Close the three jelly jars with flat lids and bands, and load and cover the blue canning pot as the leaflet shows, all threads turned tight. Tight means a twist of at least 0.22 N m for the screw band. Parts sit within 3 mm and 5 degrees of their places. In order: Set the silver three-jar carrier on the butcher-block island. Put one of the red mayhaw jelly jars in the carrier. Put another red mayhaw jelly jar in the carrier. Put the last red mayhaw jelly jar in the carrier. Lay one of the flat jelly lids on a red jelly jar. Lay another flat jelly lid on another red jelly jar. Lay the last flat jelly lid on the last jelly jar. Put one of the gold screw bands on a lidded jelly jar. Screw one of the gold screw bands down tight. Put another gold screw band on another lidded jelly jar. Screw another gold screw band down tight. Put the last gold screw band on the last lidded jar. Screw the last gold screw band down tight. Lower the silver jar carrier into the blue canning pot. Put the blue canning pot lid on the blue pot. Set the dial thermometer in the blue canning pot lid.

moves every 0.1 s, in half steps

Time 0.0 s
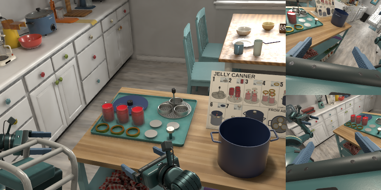C530 R483665436443524578580499559110e541720377 L397685487593527524527489404110e327741490

hold
R500498500 L500498500
R500490500e500490500 L500490500e500490500
R500480500e500480500 L500480500e500480500
R500470500e500470500 L500470500e500472498
R500462500e500462500 L500462500e500464498
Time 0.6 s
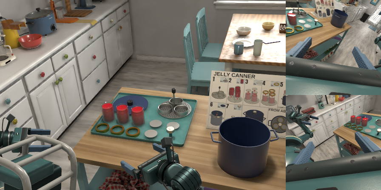C530 R483660436443524578580499559110e541715377 L397681487593527524527489404110e327737490

R500456500e500454500 L500456500e500454500
R500448500e502448502 L500448500e497446503
R500446500e502446502 L500446500e497444505
R500456500e500456500 L500456500e500456502
R500462500e500462498 L500462500e500462500
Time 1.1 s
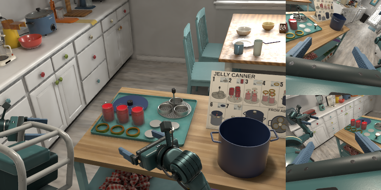C530 R483647436443525578580499559110e541702377 L397668487593527524527490404110e326723491

R500462500e500462500 L500462500e500464498
R500456500e500458500 L500458500e498458500
R500458500e500458500 L500458500e500458500
R500462500e500462500 L500462500e502462500
R500464500e500464500 L500462500e502464498
